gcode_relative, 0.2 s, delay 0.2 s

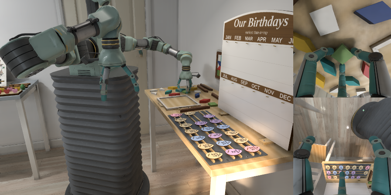R 276 -353 258, 0 0 -100, 0 100 0, 142, tips 0 -82 147, 71 41 147, -71 41 147. L 435 493 21, -1 0 -100, 42 -91 -1, 50, tips 0 34 147, 28 -16 147, -29 -16 147. Base. Camera 604 -1030 468, -28 91 -31, 96 28 -4

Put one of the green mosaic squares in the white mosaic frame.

T2 G91 G1 X-15.9 Y-30.3 Z14.7 A0.0 B0.0 C-1.6 S35.7
